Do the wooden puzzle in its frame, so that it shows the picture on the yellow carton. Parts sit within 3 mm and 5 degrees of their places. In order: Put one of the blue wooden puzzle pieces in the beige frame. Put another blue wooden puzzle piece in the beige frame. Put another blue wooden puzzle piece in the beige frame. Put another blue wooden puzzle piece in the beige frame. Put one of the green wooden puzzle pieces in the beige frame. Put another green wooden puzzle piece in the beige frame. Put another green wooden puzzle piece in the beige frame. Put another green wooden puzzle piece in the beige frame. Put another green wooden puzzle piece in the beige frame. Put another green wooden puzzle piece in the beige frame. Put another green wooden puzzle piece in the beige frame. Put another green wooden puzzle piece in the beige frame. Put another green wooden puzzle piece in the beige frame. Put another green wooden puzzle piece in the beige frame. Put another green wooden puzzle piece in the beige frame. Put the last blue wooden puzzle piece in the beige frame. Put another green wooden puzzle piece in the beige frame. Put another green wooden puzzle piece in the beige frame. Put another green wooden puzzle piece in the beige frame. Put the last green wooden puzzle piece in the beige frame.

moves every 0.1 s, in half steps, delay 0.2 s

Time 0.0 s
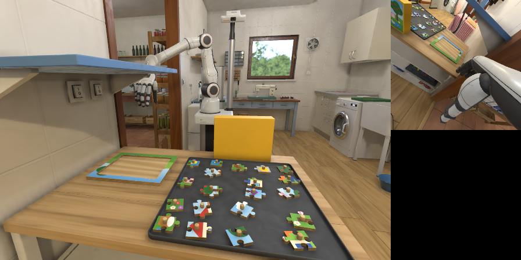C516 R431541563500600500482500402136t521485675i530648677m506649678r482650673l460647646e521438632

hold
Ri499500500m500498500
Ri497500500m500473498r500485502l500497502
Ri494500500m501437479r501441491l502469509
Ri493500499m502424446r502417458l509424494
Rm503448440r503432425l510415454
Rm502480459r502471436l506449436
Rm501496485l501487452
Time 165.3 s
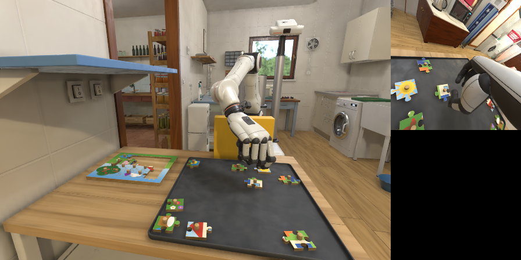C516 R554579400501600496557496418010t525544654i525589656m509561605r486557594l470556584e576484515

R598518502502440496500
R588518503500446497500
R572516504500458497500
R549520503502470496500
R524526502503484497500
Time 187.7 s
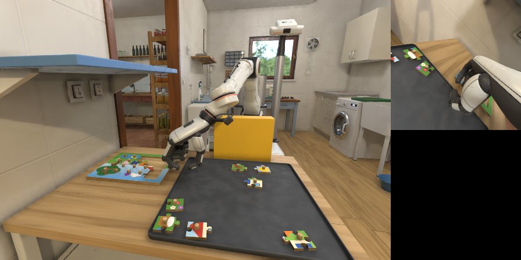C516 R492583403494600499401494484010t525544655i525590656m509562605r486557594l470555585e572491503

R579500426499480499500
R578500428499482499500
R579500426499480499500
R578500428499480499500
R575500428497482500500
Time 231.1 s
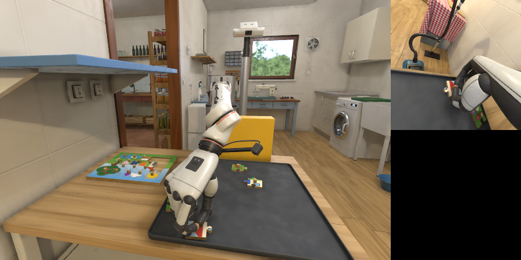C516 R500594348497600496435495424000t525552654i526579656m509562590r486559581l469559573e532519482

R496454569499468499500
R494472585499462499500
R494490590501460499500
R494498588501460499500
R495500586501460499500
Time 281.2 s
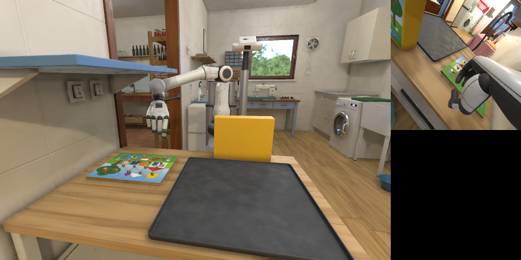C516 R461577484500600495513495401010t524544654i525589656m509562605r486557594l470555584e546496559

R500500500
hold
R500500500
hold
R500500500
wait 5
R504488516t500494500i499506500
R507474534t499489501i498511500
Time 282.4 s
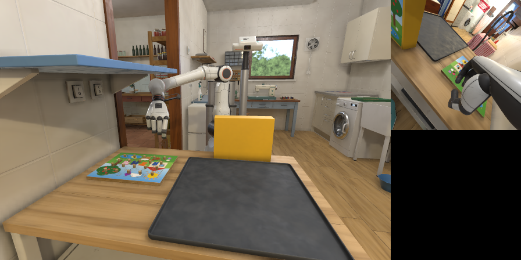C516 R461577484500600495514495401010t524544654i525589656m509562605r486557594l470555585e545496559

R512456554t495486507i497513505
R515450566t496491506i498508505
R512454560i499504504
R509462551t500498501
R506474536
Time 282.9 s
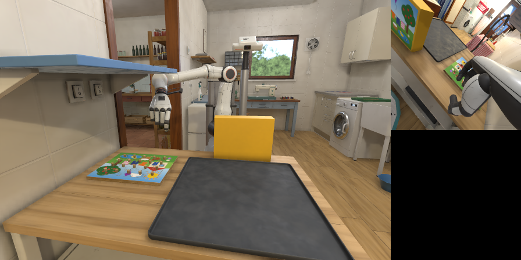C516 R464568496500600494513494401032t520530660i522604661m509562605r486557594l470555585e552497561

R505482526
R502490514t502500500
hold
Rt501500500
hold
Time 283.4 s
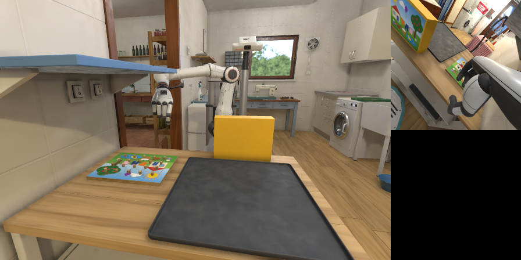C516 R465562504500600495513495401033t522528661i522604662m509562605r486557594l470555585e556498560

hold
hold
hold
hold
hold
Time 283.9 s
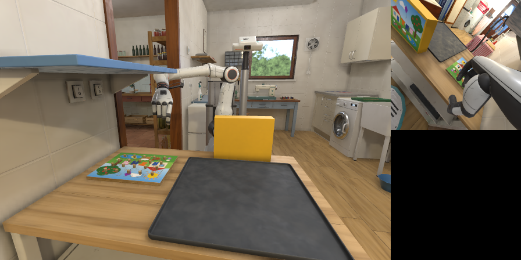C516 R465562504500600495514495401033t522528661i522604662m509562605r486557594l470555585e556498560

hold
hold
hold
hold
hold
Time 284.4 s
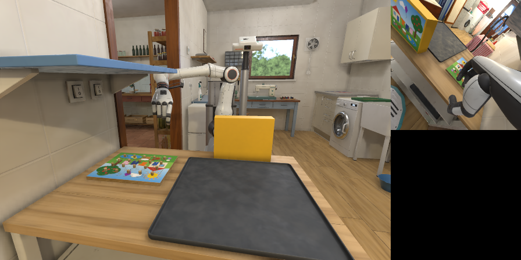C516 R465562504500600495514495401033t522528661i522604662m509562605r486557594l470555585e556498560

done
